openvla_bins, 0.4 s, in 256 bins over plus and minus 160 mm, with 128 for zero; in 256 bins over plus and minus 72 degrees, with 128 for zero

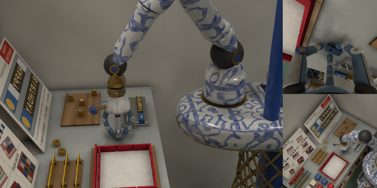R -78 132 1555, 2 89 45, -6 -45 89, 36, tips 0 -26 147, 23 13 147, -22 13 147. Base. Camera 851, -2 -89 -46

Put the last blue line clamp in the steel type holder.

127 115 122 128 128 128 65 128 128 128 128 128 128 128 128 128 128 128 128
